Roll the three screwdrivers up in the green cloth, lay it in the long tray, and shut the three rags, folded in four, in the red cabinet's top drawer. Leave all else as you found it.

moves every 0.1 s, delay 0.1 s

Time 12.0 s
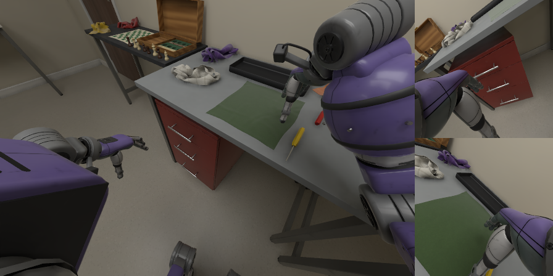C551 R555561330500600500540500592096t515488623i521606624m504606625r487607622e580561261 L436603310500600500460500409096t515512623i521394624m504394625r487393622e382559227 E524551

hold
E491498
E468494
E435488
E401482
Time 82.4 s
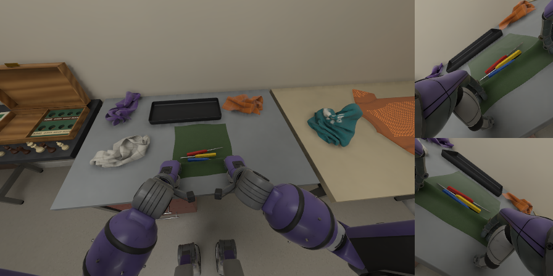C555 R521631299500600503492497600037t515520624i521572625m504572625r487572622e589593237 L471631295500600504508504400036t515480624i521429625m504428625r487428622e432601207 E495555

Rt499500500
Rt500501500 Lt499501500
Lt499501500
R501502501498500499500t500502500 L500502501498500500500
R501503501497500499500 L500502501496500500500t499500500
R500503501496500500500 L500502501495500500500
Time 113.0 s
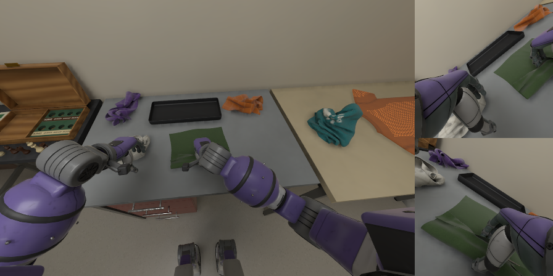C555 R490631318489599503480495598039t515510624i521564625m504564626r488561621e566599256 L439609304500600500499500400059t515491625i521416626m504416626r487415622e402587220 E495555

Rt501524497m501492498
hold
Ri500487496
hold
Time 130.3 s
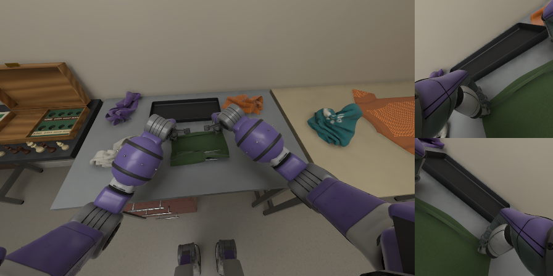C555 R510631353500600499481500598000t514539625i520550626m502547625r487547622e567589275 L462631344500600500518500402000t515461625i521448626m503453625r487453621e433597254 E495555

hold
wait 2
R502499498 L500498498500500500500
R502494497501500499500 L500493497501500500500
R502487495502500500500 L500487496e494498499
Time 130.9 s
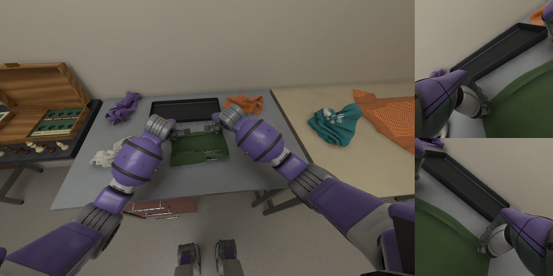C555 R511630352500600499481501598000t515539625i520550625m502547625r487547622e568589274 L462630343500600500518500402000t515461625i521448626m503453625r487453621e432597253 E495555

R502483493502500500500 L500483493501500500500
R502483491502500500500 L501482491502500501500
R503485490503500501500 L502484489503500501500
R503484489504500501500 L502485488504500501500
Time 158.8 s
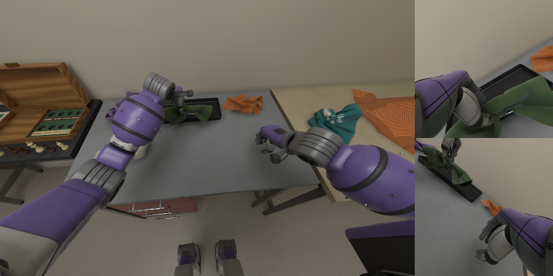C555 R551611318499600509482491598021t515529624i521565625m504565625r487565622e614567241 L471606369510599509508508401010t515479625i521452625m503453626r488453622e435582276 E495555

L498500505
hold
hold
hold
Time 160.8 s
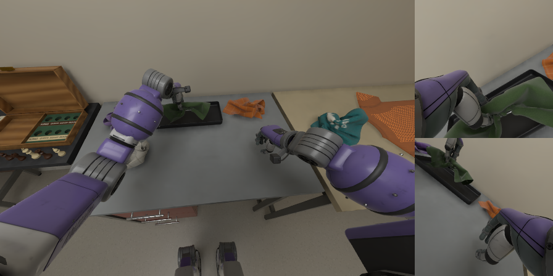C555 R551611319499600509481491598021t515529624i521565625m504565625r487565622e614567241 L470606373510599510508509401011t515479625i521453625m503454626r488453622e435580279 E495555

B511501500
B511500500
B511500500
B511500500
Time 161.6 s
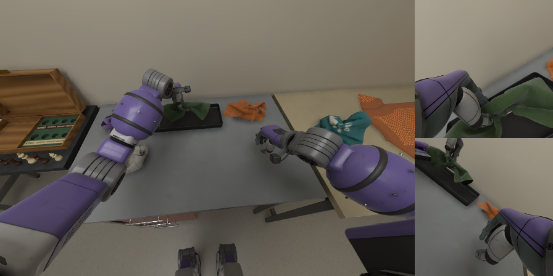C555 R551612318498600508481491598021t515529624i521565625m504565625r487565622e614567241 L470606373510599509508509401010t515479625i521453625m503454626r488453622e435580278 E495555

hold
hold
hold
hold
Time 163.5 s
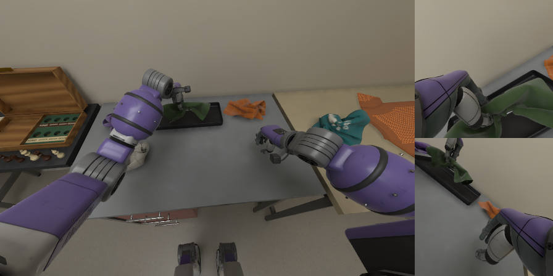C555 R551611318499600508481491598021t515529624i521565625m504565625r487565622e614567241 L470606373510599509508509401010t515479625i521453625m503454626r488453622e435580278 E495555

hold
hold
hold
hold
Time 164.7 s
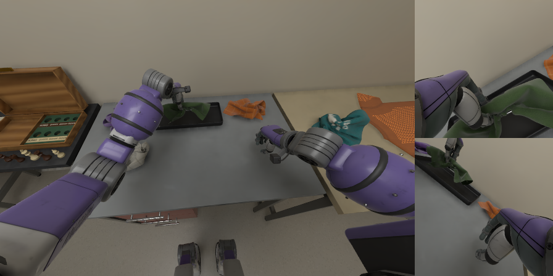C555 R551611319499600509481491598021t515529624i521565625m504565625r487565622e614567241 L470606373510599509508509401010t515479625i521453625m503454626r488453622e435580279 E495555

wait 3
L504500490
L509500479499500500500
L512500469
L514499465499500500500
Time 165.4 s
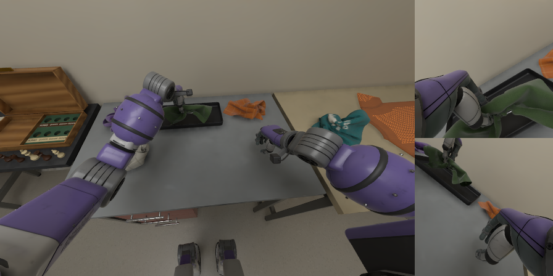C555 R551611318499600509481491598021t515529624i521565625m504565625r487565622e614567241 L472606367510599509508508401010t515479625i521453625m503454626r488454622e434582276 E495555

L516500462498500500500
L516501463
L516502462498500500500
L515502462498500500500
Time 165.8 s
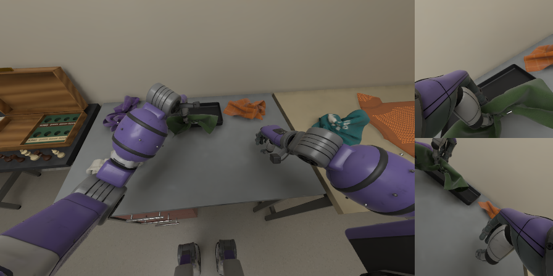C555 R551611319499600509481491598021t515529624i521565625m504565625r487565622e614567241 L478606352510599508508507401010t515479625i521453625m503454626r488453622e434589268 E495555

L516504460498500500500e500511482
L516507459498500500500
L516510460498500500500
L516512461498500500500
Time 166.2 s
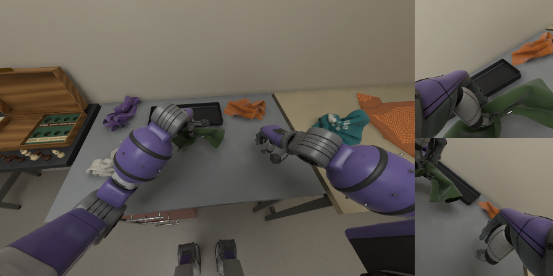C555 R551611319499600509481491598021t515529624i521565625m504565625r487565622e614567241 L485609334510599506508505400010t515479625i521453625m503454626r488453622e434594260 E495555

L514513467498500500500
L510514476498500500500
L505515487
L502516495
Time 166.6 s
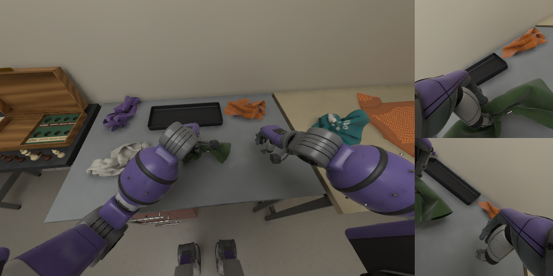C555 R551611319499600509481491598021t515529624i521565625m504565625r487565622e614567241 L490614322510599504508503400010t515479625i521453625m503454626r488454622e435598251 E495555

L500517502499500500500
L500518505
L500517507t501486497
L499516507e497499500
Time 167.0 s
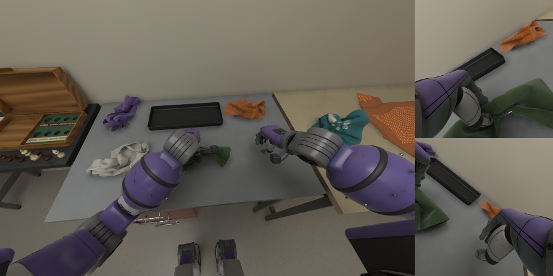C555 R551611319499600509482491598021t515529624i521565625m504565625r487565622e614567241 L490622323510599502508502400010t515479625i521453625m503454626r488454622e435599248 E495555

L499513508t501487498e497499502
L499512510
L499510512
L499509513
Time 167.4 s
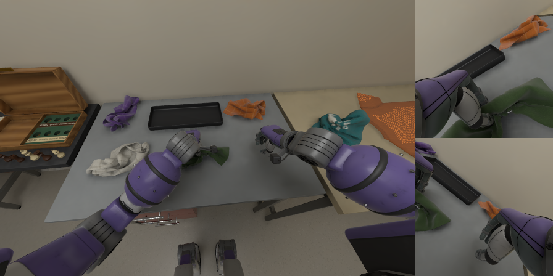C555 R551611318499600509482491598021t515529624i521565625m504565625r487565622e614567241 L490627327510599502508502400010t515479625i521453625m504454625r488454621e435599249 E495555

L499508511
L498509509
L498508505
hold
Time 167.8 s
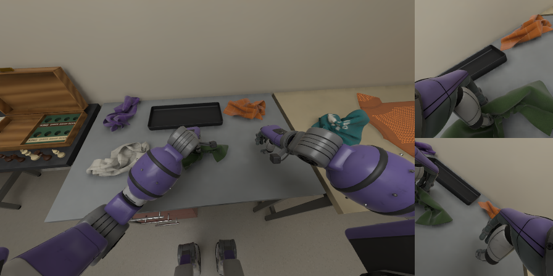C555 R551611319499600509481491598021t515529624i521565625m504565625r487565622e614567242 L490628331511599502508501400010t515479625i521453625m504454625r488454621e436598252 E495555

hold
hold
Li499504498m501501499r500499500
Lt500492498i500496501m500493501r499492502
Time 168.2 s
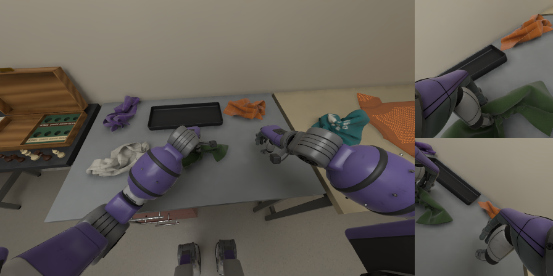C555 R551611319499600509482491598021t515529624i521565625m504565625r487565622e614567242 L490628331511599502508501400010t515479625i521453624m504454625r488454621e436598252 E495555

Lt500503500i501477504m499476503r498477503
Lt500512499i501465501m500462502r499468501
Lt499514500i500467500m501473500r500470498
Lt498514499m501489497r501482498
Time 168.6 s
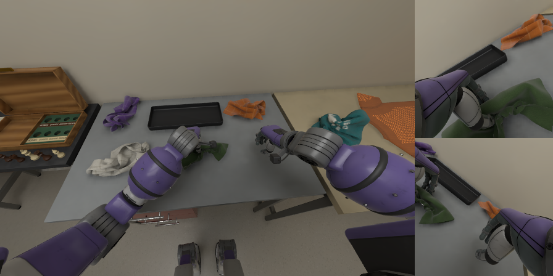C555 R551611318499600509482491598021t515529624i521565625m504565625r487565622e614567241 L490629331511599502508501400043t517484625i522428628m503424628r486427624e436598252 E495555

Lt498509499i500492498m500495498
Lt500502500
L500500500t500498501
hold
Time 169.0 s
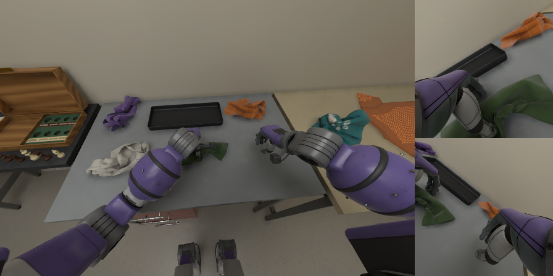C555 R551611319499600509481491598021t515529624i521565625m504565625r487565622e614567241 L489630331510599502508502400064t515495624i521415625m504416626r487414622e436598251 E495555

Lt500498500
hold
hold
hold
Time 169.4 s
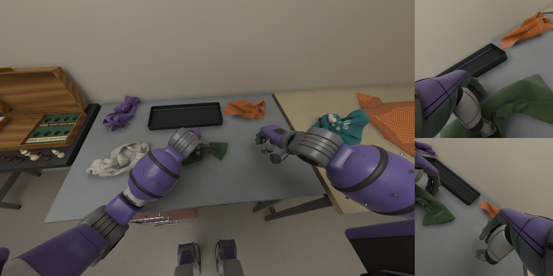C555 R551611319499600509481491598021t515529624i521565625m504565625r487565622e614567241 L489630331510599503508502400062t515492624i521415625m504415626r487414622e436598251 E495555

hold
Rt500499500i500501500m500501500r500501500 Lt500499500i500501500m500501500
R498500500500499500500t500493500i500507500m500506500r500507500 L500495500t500494500i500507500m500506500r500506500
R497500500m500506500 L500490500t500488500i500512500m500512500r500511500
R495500500499498500500 L500486500t500488500i500512500m500512500r500512500
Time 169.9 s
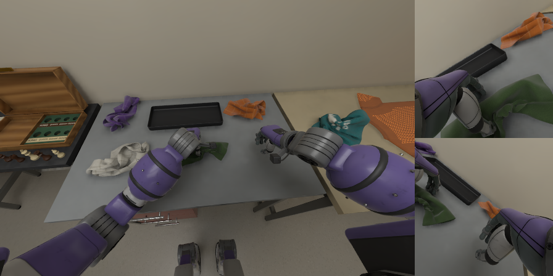C555 R551611318499600509481491598025t515527624i521567625m504567625r487567622e614567241 L489629331510599502508502400058t515491624i521417625m504417626r487416622e436598251 E495555

R494500499499497500500m500502500 L499483500t500491500i500505500m500506500r500505500
R493500499499497500500 L499482500t500497500i500503500m500503500r500504500
R493500499499497500500 L499484500t500501500i500501500r500504500
R493500500499497500500 L499486500500502501500t500497499i500504499m500503499r500508500
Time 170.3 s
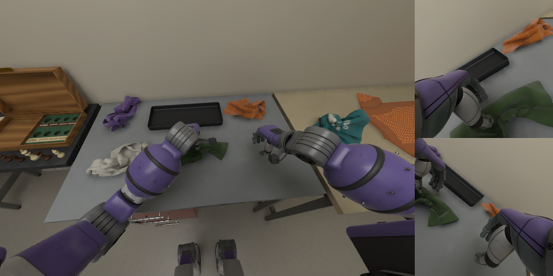C555 R548611318498600507478492597034t515523624i521572625m504571625r487572622e613568243 L489622331510599503508502400035t515479624i521428625m504428626r487426622e436598253 E495555

R492500500499496500500 L498487499500504501500t500499500i499500500m500500499r500500499
R491500499499496499500 L494489498500505502500t500499500i500499500m500499500
R492500500499496499500 L490490496500507502500r500496500
R491500500499496500500 L485490494499508502500e479494501
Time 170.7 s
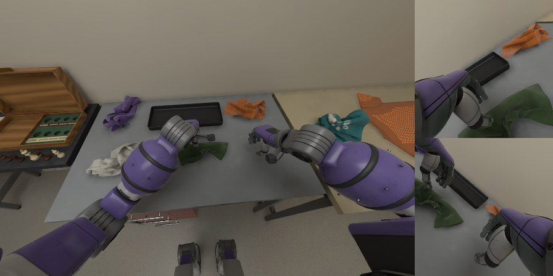C555 R545611318499600506472494596034t515523624i521572625m504571625r487572622e611570245 L488617331509600502503502400033t515478624i521429625m504429625r487430621e434597255 E495555

R491500499499496500500 L481490491499508502500e476493498
R491500499498496499500 L477491489500508502500e474493494
R491500500498496499500 L474492487500507502500
R489500500498496500500 L470493486499508503500
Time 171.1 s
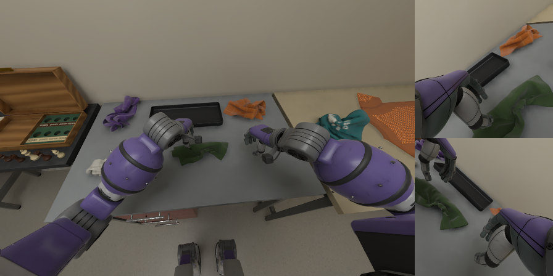C555 R541611318499600504467496594034t515523624i521572625m504571625r487572622e610572247 L480613327506600501492502400034t515478624i521428625m504428625r487428622e425594254 E495555

R489500499499497500500 L468493485499508503500
R489500499499497499500 L465494483500508502500
R490500499499496499500 L465495483500507502500
R491500500499496500500 L468497486499506502500
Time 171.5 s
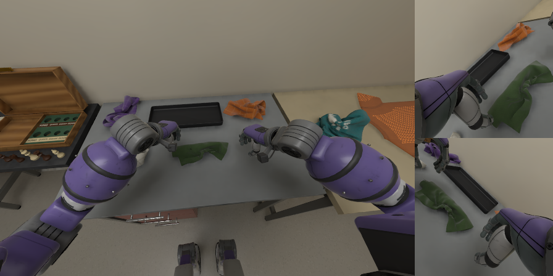C555 R537611317500600502462498592034t515523624i521572625m504571625r487572622e607574250 L466610321502600501480501402034t515478624i521428625m504428625r487428622e411590247 E495555

R494500500499498500500 L478499490499504501500
R497500500499499500500 L488499494
L496500498500501500500
R500500500
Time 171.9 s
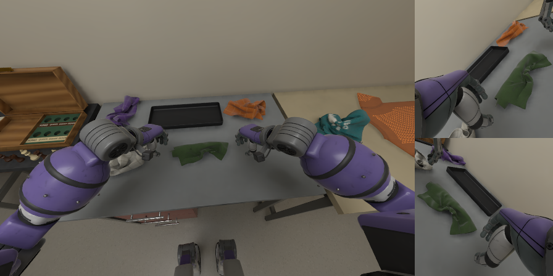C555 R534611317500600500458500591034t515523624i521572625m504571625r487572622e605576252 L456609316500600500474500403034t515478624i521428625m504428625r487428622e401584240 E495555

hold
L500500500
Lt500504501i500495502m500498501r500501499
Lt500512502i501486503m500489502r501513493
Lt500524501i502474501m501481502r502529475
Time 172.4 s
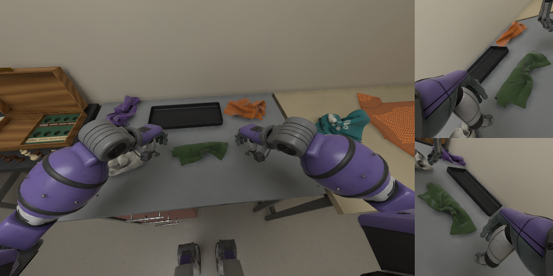C555 R534611317500600500458500591034t515523624i521572625m504571625r487572622e605576252 L456609316500600500473500404036t515479625i521427626m504428626r487428622e401584240 E495555

Lt501526498i502474497m502476500r503530456
Lt501519498i501485497m502482500r502515460
Lt500512497i501492497m501486498r501504476
Lm501491498r500499489
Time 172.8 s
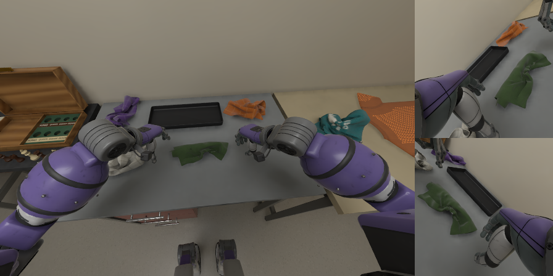C555 R534611317500600500458500591034t515523624i521572625m504571625r487572622e605576252 L456609316500600500473500404089t516506624i523400626m506403627r490461578e401584240 E495555

Lr500500494
Lt500501500r500499496
hold
Rt500501500i500499500m500499500r500498500 Lt500495501i500498499m500501500
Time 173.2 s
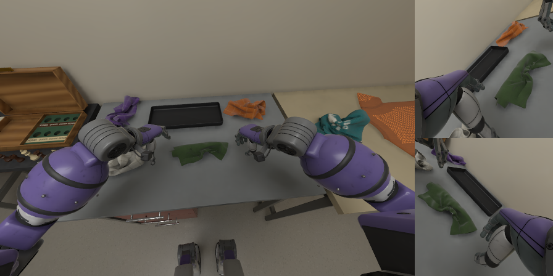C555 R534611317500600500458500591034t515523624i521572625m504571625r487572622e605576252 L456609316500600500473500404096t515512623i524399626m506394625r490460567e401584240 E495555

R498501500500501500500t500504500i500496500m500495500r500496500 L502500500500502500500t500488502i500504500m500507500
R496502501500503500500i500496500 L505501500500505500500t500488501i500509500m500512500
R493503502500505500500t500505500i500498500m500499500 L508502499500508500500t500487500m500512500
R491504502500506500500t500499500m500499500 L511503499500511500500t500490500m500512500
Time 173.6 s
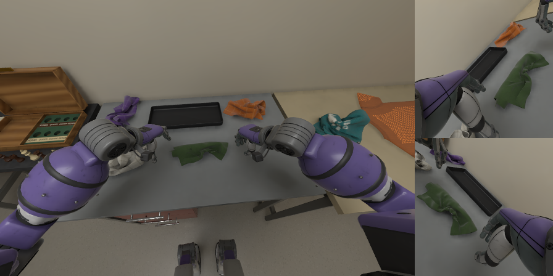C555 R533612317500600500460500592028t515525624i521568625m504568625r487568622e604577253 L457609316500600500470500405084t515502625i523405627m506401625r490460566e401584240 E495555

R491504502500507500500t500502500i500498500m500499500 L511504499500512500500t500489500i500506499m500512500
R491505502500507500500t501509498i500494499m500496499 L512504499500513500500t500487500i500509499m500512500
R491505502500507500500t500501500i501500500m499500500 L511505499500513500500t500488500i500510500m500512500
R491505502500507500500i500501500m500501500 L511505499500512500500t500490500i500511500m500512500
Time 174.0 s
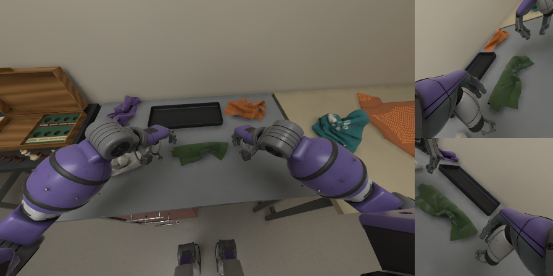C555 R529613318500600500469500595022t515529624i521565625m504566625r487568622e598582254 L462610315500600500454500411057t515488625i523414626m506417625r490460566e401583242 E495555

R491505502500507500500t499495501 L510506499500512500500t500492500i500512500m500510500
R491506502500507500500 L510505500500512500500t500498500i500510500m500505500
R490506501500507500500 L510506499500513499500t500498500m500503500
R491506501500507500500 L510507499500512499500t500497499i500501499m500503499
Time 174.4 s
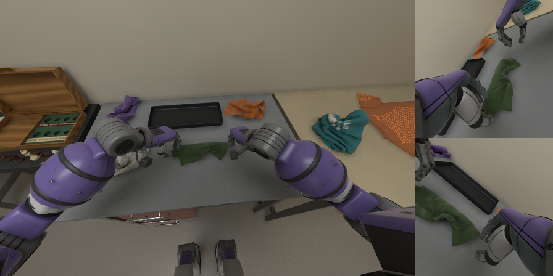C555 R525616319500600500479500598024t515527624i521566625m504567625r487568622e592587255 L466613315499600500439500421033t515477625i523428626m506429625r490460566e401583244 E495555

R492506501500507500500 L510507499500512500500t500500499i500501500m500501500
R492506501500507499500 L510507499500512500500t500499500
R491506501500507500500 L509507499500512500500
R492506501500507500500 L508507499500512500500
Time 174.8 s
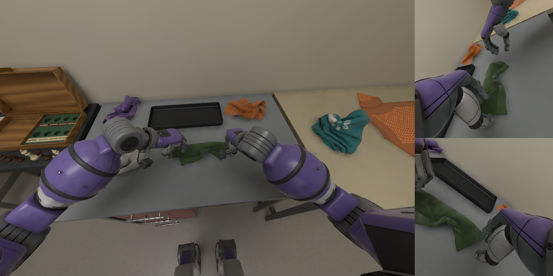C555 R522618320500600500490500599025t515527624i521566625m504567625r487568622e586591255 L471616315500600500426500433030t515476624i523430626m506431625r490460566e402583247 E495555

R492507501500506500500 L508508500500512500500
R492508501500506500500 L508509500500512500500
R492508501500506500500 L508510500500513500500
R493508501500506499500 L508511499500513500500
